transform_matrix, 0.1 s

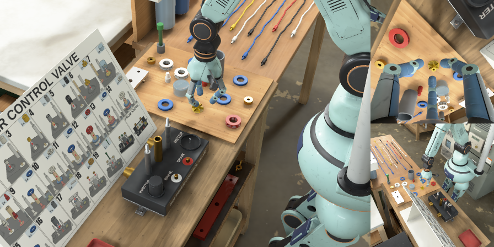R 389 45 82, 0 1 -100, 98 19 1, 39, tips 0 -28 146, 23 13 146, -24 14 147. Base. Camera -49 1047 1067, 31 -63 -71, -89 -45 1
matrix: -0.193 0.981 0.003 0.389 0.981 0.193 0.013 0.045 0.012 0.005 -1.000 0.082; gripper: 0.039; thumb: 0.000 -0.028 0.146; index: 0.023 0.013 0.146; middle: -0.024 0.014 0.147
base: 0.000 0.000 0.000

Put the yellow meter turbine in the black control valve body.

matrix: -0.240 0.971 0.001 0.409 0.971 0.240 0.007 0.026 0.006 0.002 -1.000 0.067; thumb: 0.000 -0.027 0.146; index: 0.024 0.013 0.146
